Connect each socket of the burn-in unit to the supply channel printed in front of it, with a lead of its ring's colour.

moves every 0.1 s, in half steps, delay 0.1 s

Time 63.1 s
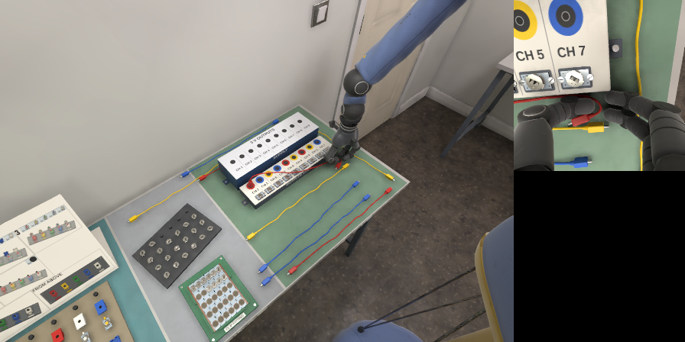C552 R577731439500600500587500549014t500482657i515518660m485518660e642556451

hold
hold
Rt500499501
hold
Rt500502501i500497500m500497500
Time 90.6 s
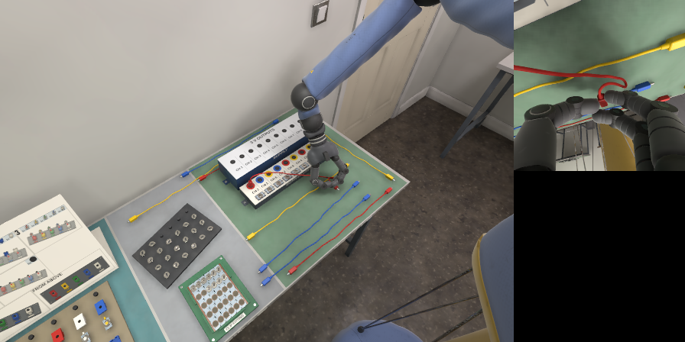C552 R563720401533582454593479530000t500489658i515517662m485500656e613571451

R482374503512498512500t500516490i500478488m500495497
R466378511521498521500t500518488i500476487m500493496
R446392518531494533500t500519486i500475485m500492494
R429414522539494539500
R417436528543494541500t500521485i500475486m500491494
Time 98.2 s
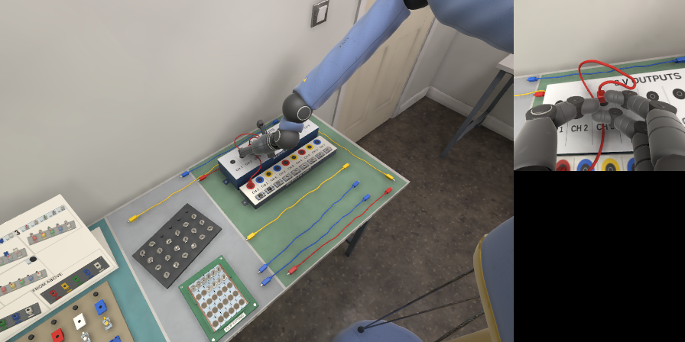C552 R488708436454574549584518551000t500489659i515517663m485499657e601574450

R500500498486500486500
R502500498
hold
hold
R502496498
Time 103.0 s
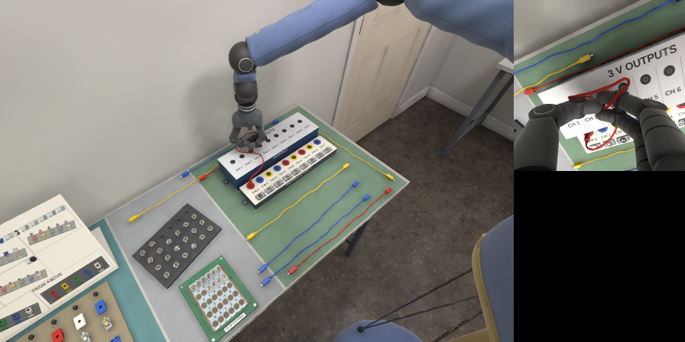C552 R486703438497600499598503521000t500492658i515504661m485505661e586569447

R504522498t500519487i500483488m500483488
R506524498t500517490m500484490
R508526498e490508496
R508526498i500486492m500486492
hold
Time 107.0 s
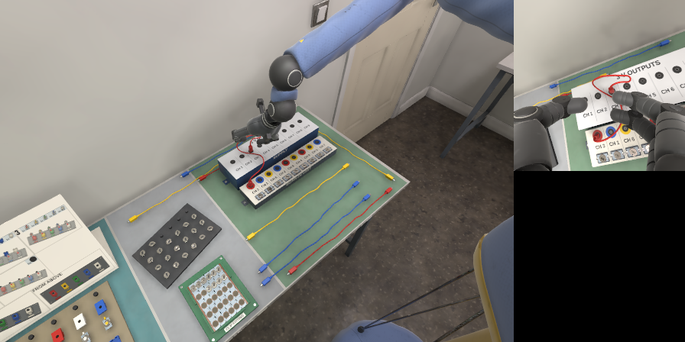C552 R487685428462584538592531523036t500470659i515529661m485529660e605566451

R426488486456572517500e430502486
R422490486456576517500e430508484
R418494488458578515500e427512482
R416498490460580513500e421516476
R416506490460582509500e417518472
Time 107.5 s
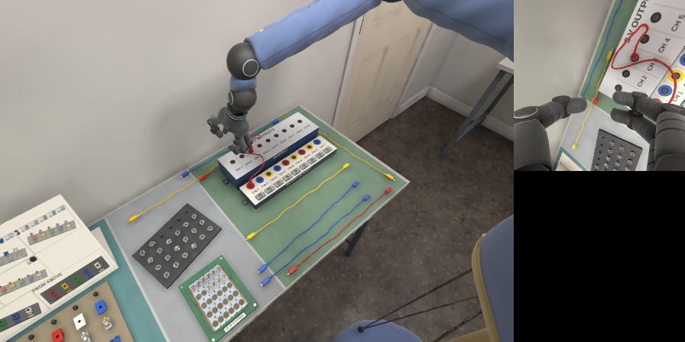C552 R465684425471592525573538444037t500470659i515529661m485529660e586567447

R414510493462582509500
R414516495464582507500
R418526496466582503500
R418546498470580501500
R420568500474576499500
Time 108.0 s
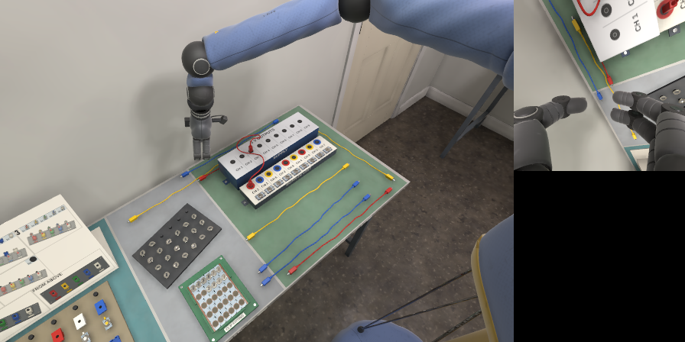C552 R441690424480598510506511401037t500470659i515529661m485529660e563574438

R430588500482552499500
R444598502492524500500e428558438
R462592503
R474576505
R482560503
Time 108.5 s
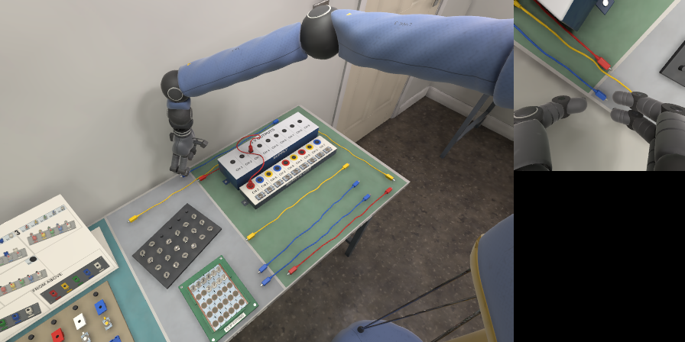C552 R425715424485599503474499404037t500470659i515529661m485529660e542589422

R488542502
R494522500
R500506498502500502500
hold
hold
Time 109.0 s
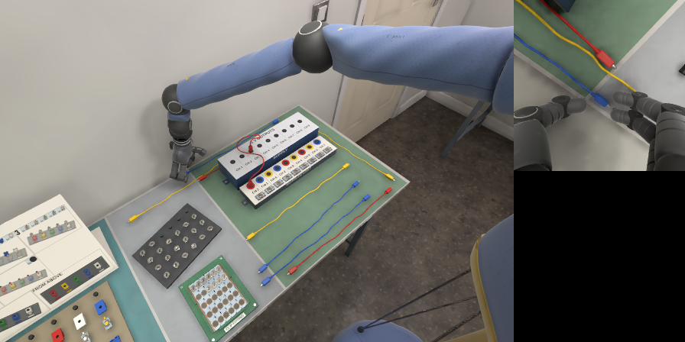C552 R422724425484599504474500403037t500470659i515529661m485529660e537595416

hold
hold
R500500498
R498502496
R498504496502498500500
R498504498
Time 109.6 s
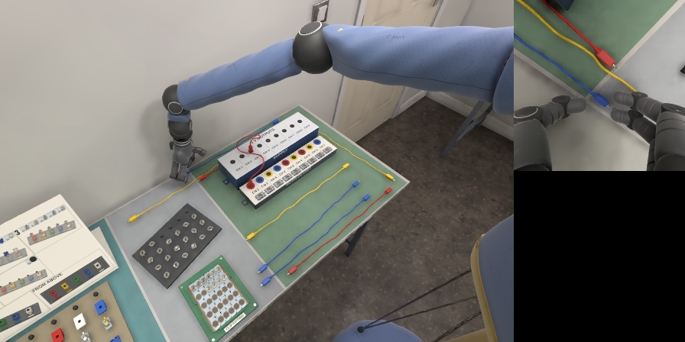C552 R422724425483599504474500403037t500470659i515529661m485529660e537596416

R498504498
R498504496500498500500
R498504496
R496504498
R496504498
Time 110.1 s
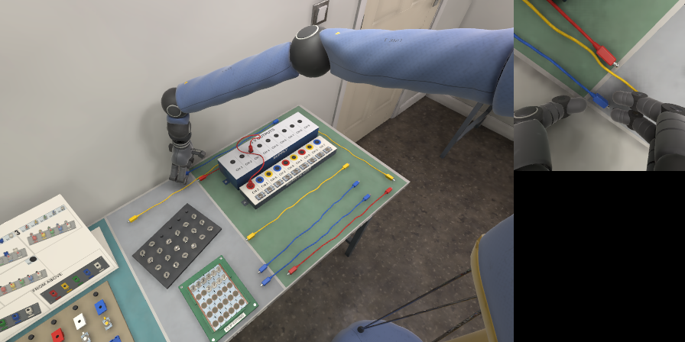C552 R421727425484599504476500403037t500470659i515529661m485529660e535597414

R496506498
R498506500
R498504500
R496504498
R504494498
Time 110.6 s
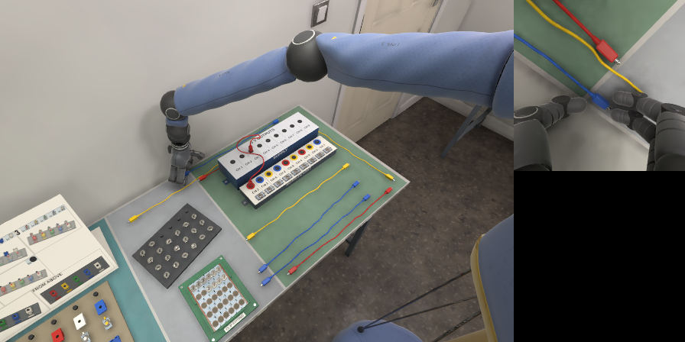C552 R419729425484599505476500403037t500470659i515529661m485529660e533599411

hold
hold
hold
hold
hold
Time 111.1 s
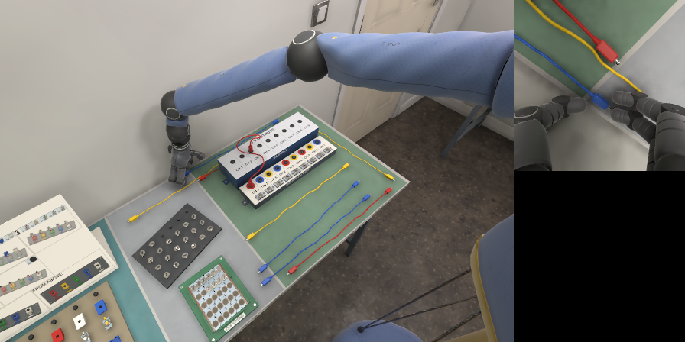C552 R419729425483599505476500403037t500470659i515529660m485529660e533598412

Rt500508500i500495500m500495500
hold
Ri500495500m500495500
Ri500495500m500495500
Ri500495500m500499500
Rt500501500i500495500
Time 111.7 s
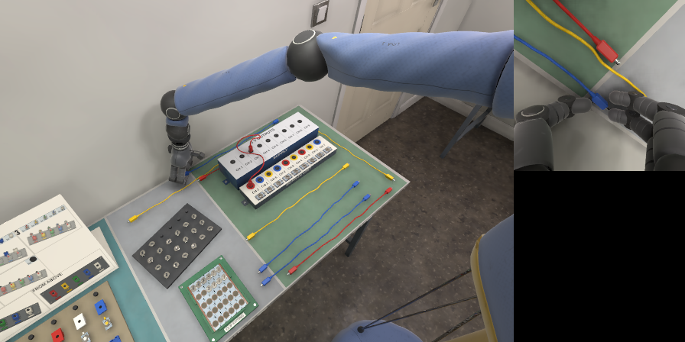C552 R419729425483599504476500403024t500477659i515523660m485524660e533598412

Rt500502500i500495500
Rt500503500i500495500
Rt500504500i500495500
Rt500498500i500495500
Ri500495500
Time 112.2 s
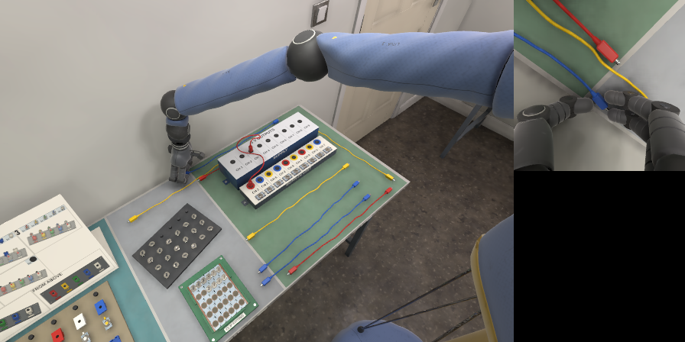C552 R419729425484599504476500403017t500480659i515516660m485524661e533598412

Ri500494500
Ri500494500
Rt500503499i500498499m500498499
Rt500512494i500493495m500491496
Rt500517491i500490493m500486494
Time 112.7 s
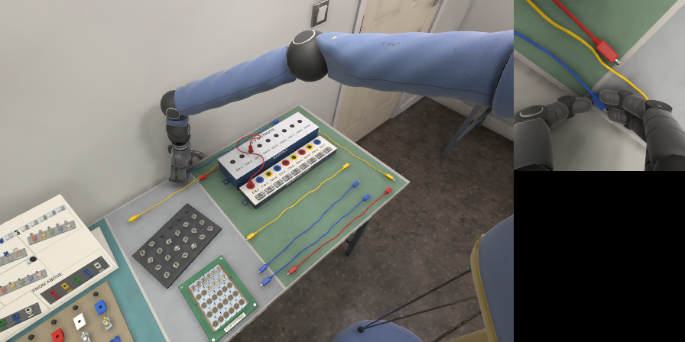C552 R419729425484599504476500403017t500477659i515509661m485524660e533598412

Ri500489493
Rt500514493i500485492m500491497
Rt500515493i500483491
Rt500515492i500482490
Rt500517490i500480488m500491496
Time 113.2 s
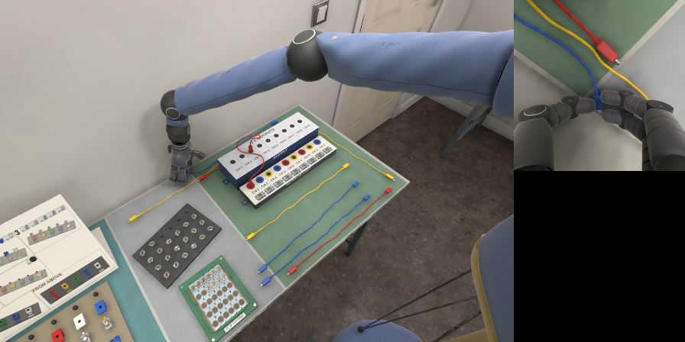C552 R419728425484599504476500403008t500483658i515511661m485515658e533598412

Rt500519487i500478486m500489494
R500498496t500521487i500477486m500488494e500524486
Re504536484
Re504538484
Re501536482
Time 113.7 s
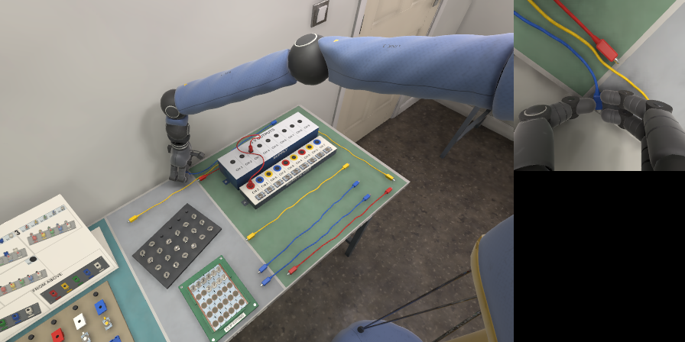C552 R419728425483599505476500403007t500483659i515511662m485514658e535602411

R502498498e501532482
Re501534480
Re501536480
Re501534482
Rt500519487i500475483m500499500e499532480
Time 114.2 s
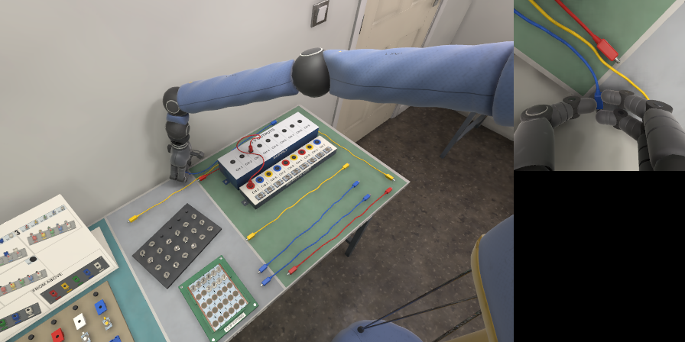C552 R419728425484599504476500403001t500484659i515512662m485504653e537610410

Re501540476
Re501534480
R502498498e499528478
R502498498502500502500e501538476
Re501532480
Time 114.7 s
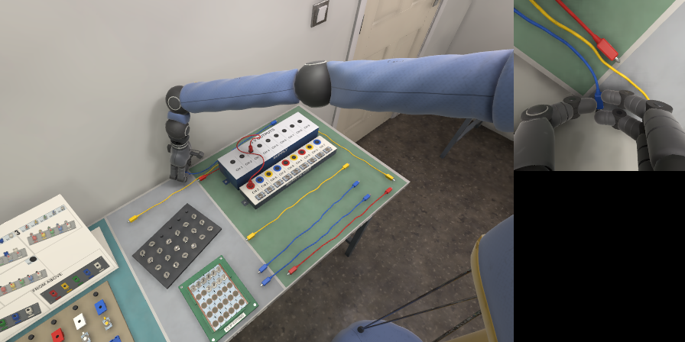C552 R419728425484599504476500403000t500485659i515512663m485503653e539617407

R502488496e498522484
R504456496500500500500e500502498
R506416500500500502500
R514382508500500508500
R531366517498500512500
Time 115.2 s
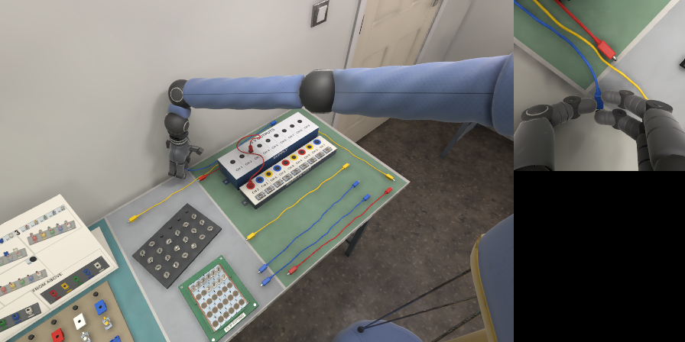C552 R420720426483598505476500403000t500485659i515512663m485503653e544621408

R555368540498500514500
R576386560498500514500
R592406575498500510500
R602422583500500508500
R611432587504500508500
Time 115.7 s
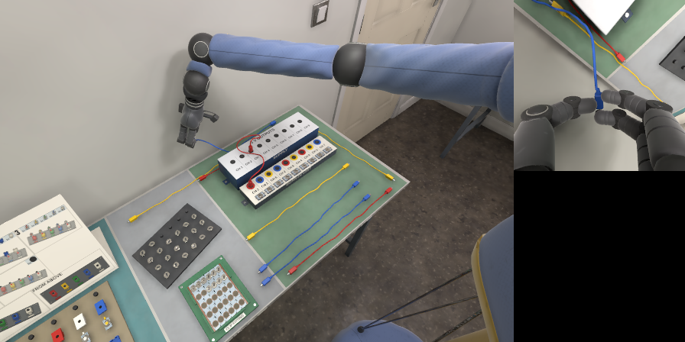C552 R436688438471595505475498403000t500485659i515512663m485503653e569614428

R615436591504500508500t500518488i500475482
R615438591504500506500
R617440591506500504500
R617442591508500504500
R613442587508500504500
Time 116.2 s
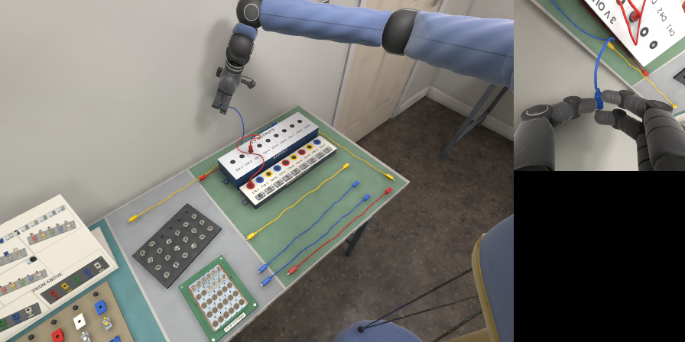C552 R466672464464593511475502403000t500485659i515512663m485503653e605600444

R604442579508500504500
R596442573508502504500
R584440564508502504500
R572438554508500504500
R567436550508500504500
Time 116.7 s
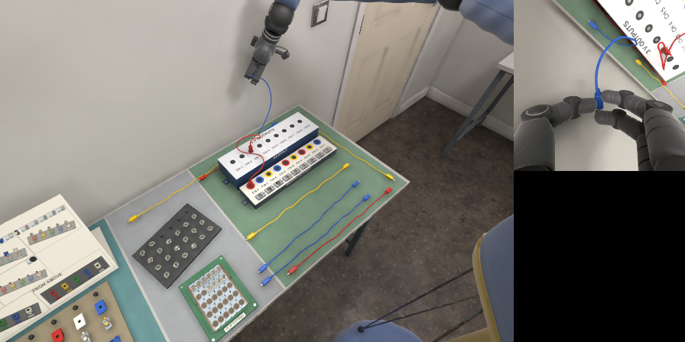C552 R493656486461590519474509404000t500485659i515512663m485503653e634573451

R561408544508502506500
R555370536508502506500i500474481
R539348523
R516342510502500500500
R502350502
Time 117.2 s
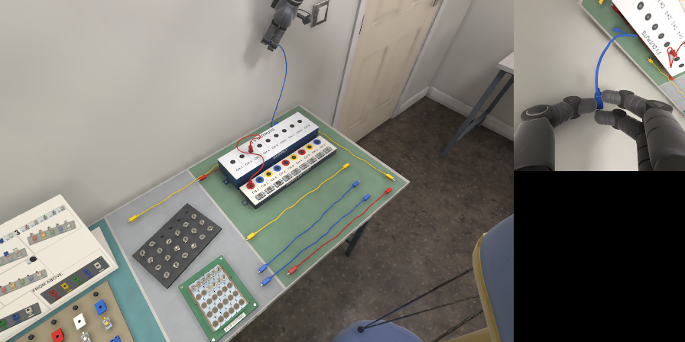C552 R508628498457587526472515405000t500485659i515512663m485503653e650538449

R498362500500498498500
R502388496502496498500e480522507
R506414492502496498500e488502502
R506426488502496498500e488474498
R506428488502496498500e492456494
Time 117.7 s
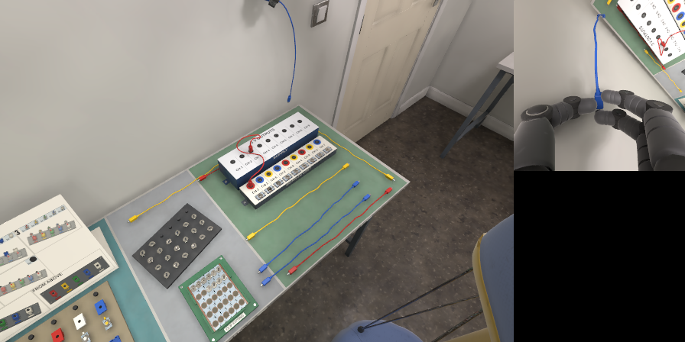C552 R509594498458587526475516405000t500485659i515512663m485503653e649537449

R508426486502496498500
R515410476500492498500
R525396463498486496500
R535418453496482498500e520464487
R538450447492482498500e534472485
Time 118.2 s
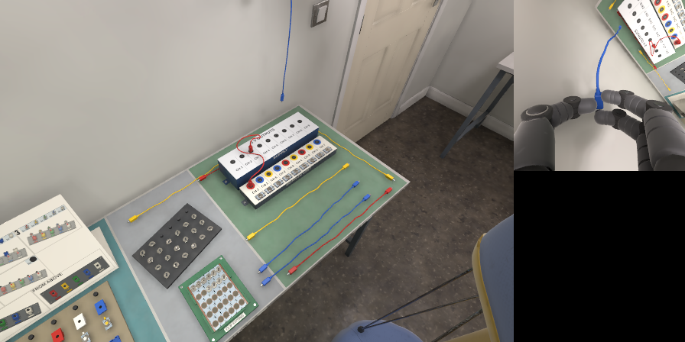C552 R512572493458587524482518403000t500485659i515512663m485503653e650522446

R542474447490482498500e543460479
R546484443490482498500e553450470
R548492439490482500500t500517489i500474480e559452466
R552496436488482500500e563448460
R562496428486480502500e574430444
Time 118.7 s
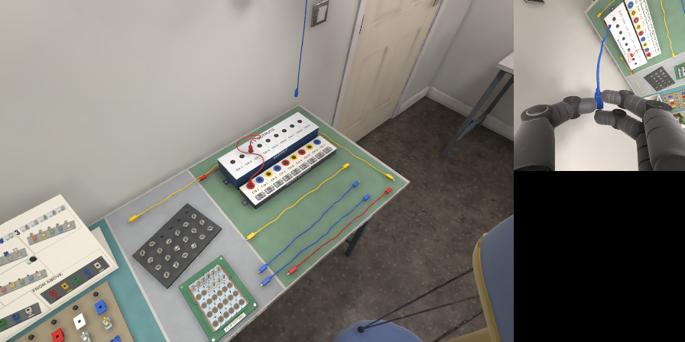C552 R523564478455589510499511401000t500485659i515512663m485503653e664510438

R572496416484476504500e584422430
R577496412484476506500e584458440
R574496416484478506500e581502460
R568500424484480508500e575524470
R568500424486480508500e575528468
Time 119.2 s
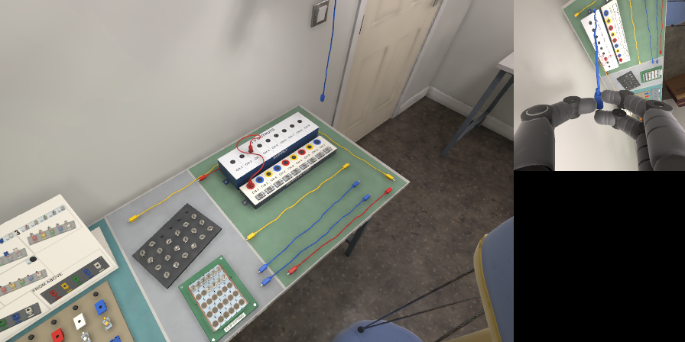C552 R541563456452587491518500402000t500484660i515512662m485503653e686496422

R572498420486478508500
R572496416486478510500
R575504412488478510500
R579522406492476508500
R577540408494474506500
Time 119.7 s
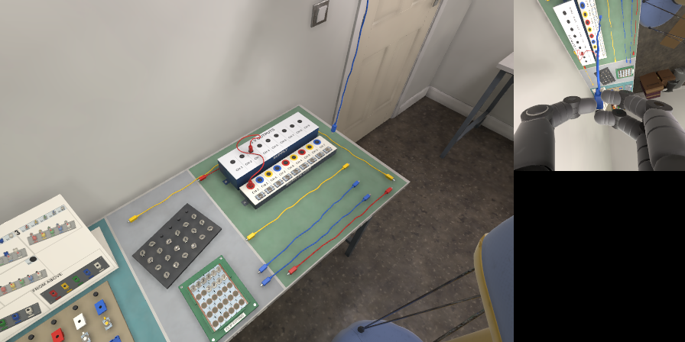C552 R560564435447580472537492407000t500484660i515512662m485503653e709504410

R568558416496476504500
R556578430498478504500
R544600445500480504500
R533612459500484504500i500473479
R521608469500488504500e506506496
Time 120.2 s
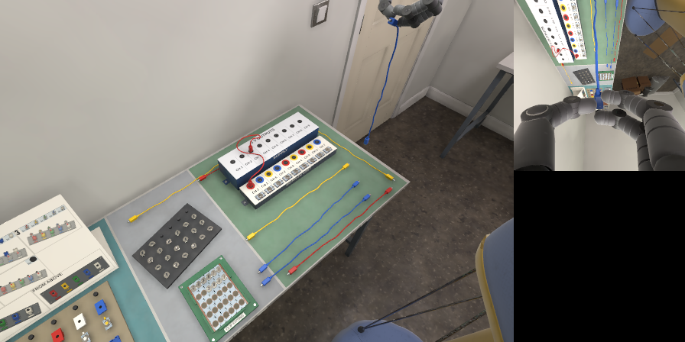C552 R578582414450577460556494417000t500484660i515511662m485503653e725511398

R511600480502492504500e496500504
R506592488504494502500e490508516
R494598486502496498500e475522539
R471618477496496494500
R451626467492496492500
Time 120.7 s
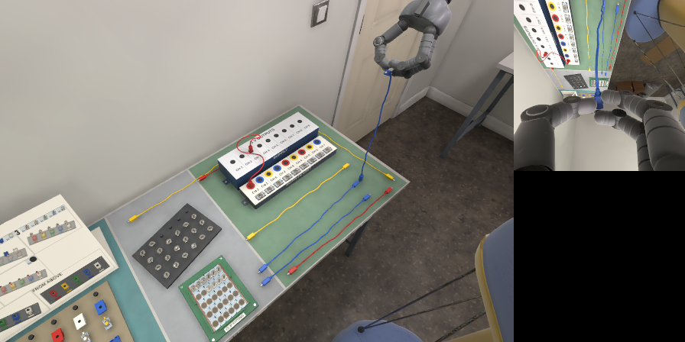C552 R581611409451576457562496422000t500484660i515511662m485503653e724516401

R437620460490496488500
R433610454492496486500e397556601
R435600450499496482500e393558593
R437592450505496480500e384554587
R441590450511496480500e380558580
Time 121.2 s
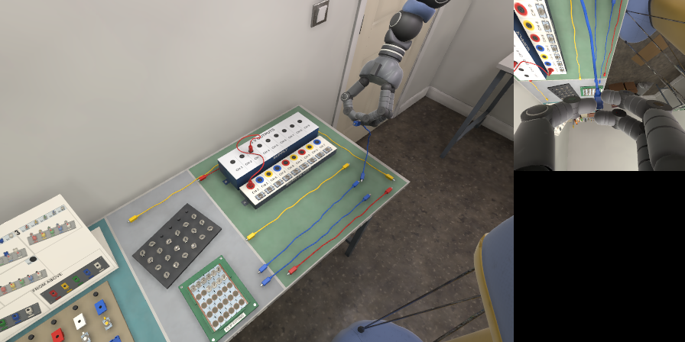C552 R565644398462577448564482426000t500484660i515511662m485503653e699529428

R445594454515498482500e382560569
R451598457517500481500e382566559
R453600459520500483500
R455602459522500485500
R455600459524500487500
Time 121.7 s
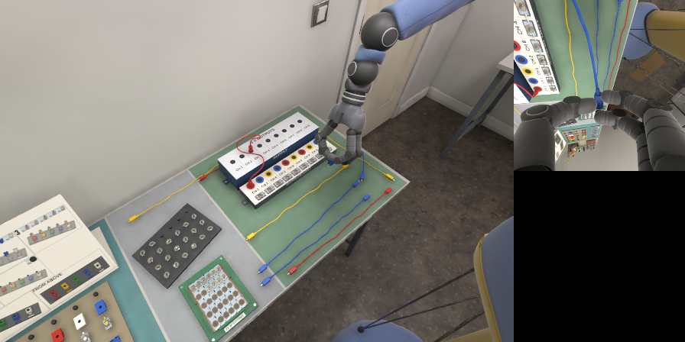C552 R550672386477588458563480425001t500484660i515511662m485503653e664547446

R453596459524500489500
R449592455524502493500
R443584452524502495500
R436576448522500497500
R428564440518500499500e372582486
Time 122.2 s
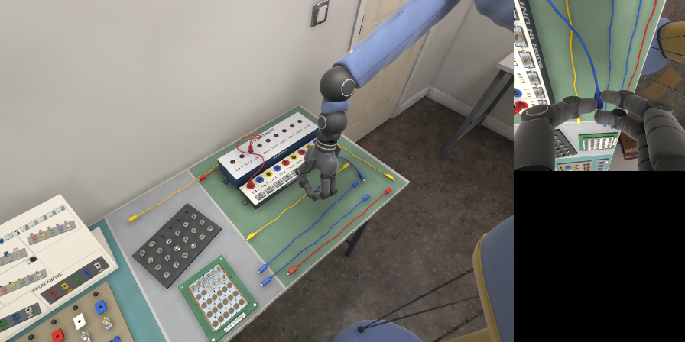C552 R536700375486596477561490421001t500484660i515511662m485503653e629572452

R420556434516502500500t500517490i500473478e365578476
R412548431514500500500e365576466
R406542425510500502500e371572458
R406538425
R420536436
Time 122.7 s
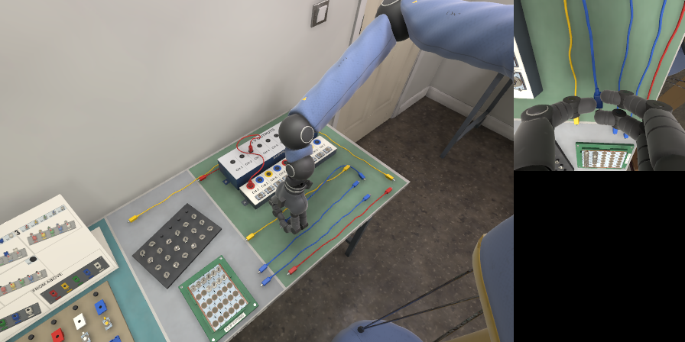C552 R513716357486598489561499421001t500483661i515510661m485503653e591594444

R441532452t500523482i500489499m500495499
R463532469t500518486i500499506
R481528483t500518486
Rt500519485m500493498
R502500496i500495503
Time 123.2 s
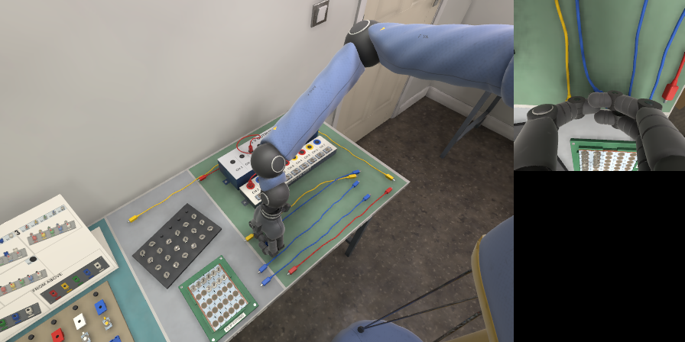C552 R498726346486598490561500420000t500491659i515494648m485503654e574605434

R502498498t500519484m500492497
Rm500492496
Rt500520483m500492496
hold
Rm500491496
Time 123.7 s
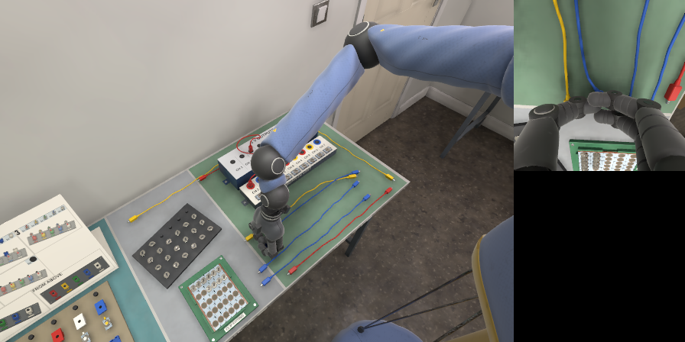C552 R498727346486598490561500420000t500492660i515493650m485503655e574606434

R502500498502500500500t500520482m500491495
R500504498t500520482
R500506498
R502508498
R502508498
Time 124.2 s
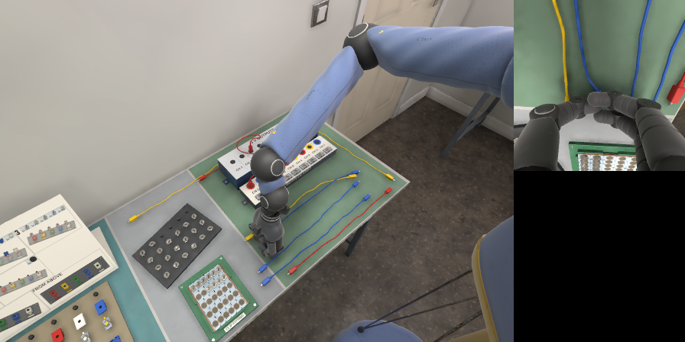C552 R497728346486599490561501420000t500492660i515493650m485502656e574606434

R502496498
hold
hold
hold
hold
hold
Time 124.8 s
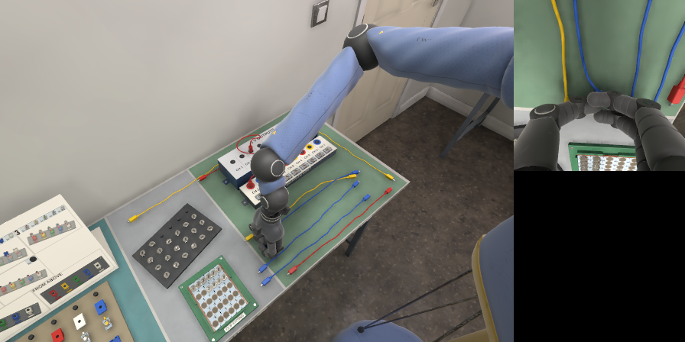C552 R497729346486599490561501420000t500493660i515493650m485502656e574607434

Rt500520483
Rt500514487i500502504m500497497
Rt500499495i500516509m500508502
Rt500487500i500523510m500517504
Rt500485499i500522510m500517505
Rm500513503
Rt500494499i500518507
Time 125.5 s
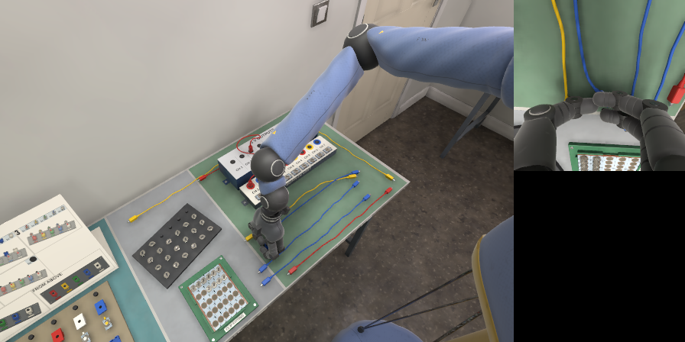C552 R497728346486599490561501420004t500484660i515505654m485515659e574607434

Ri500516506
Ri500516506
Ri500513506
Ri500511506
R502504498500500500500
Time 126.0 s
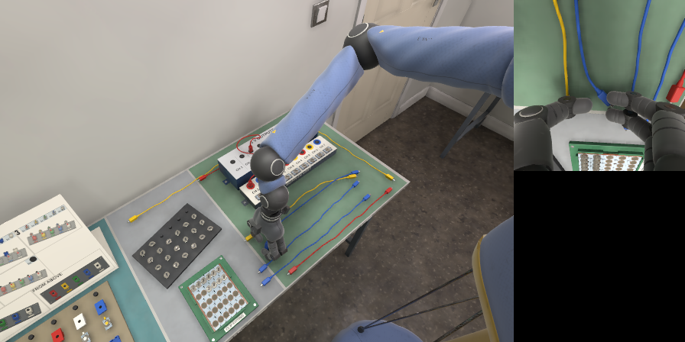C552 R497728346486599490561501420021t500478659i515521658m485521660e574606434

hold
R500502498i500507506
hold
Ri500506506
R502500496i500505506
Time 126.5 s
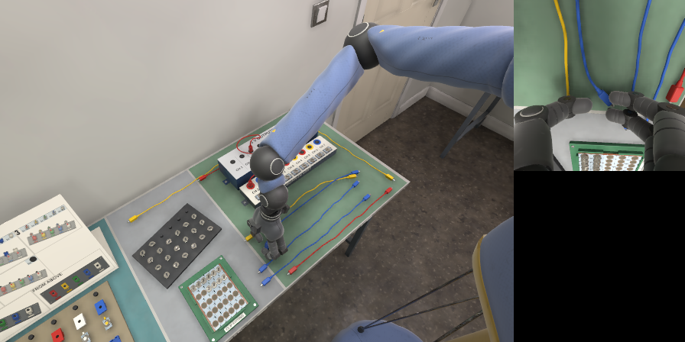C552 R497727346486599490561500421022t500478659i515524659m485521660e574606434

R504480498
R508456502i500502504
R522428513504490500500i500495497
R539416523508478496500i500493496
R551430535512454492500i500494496
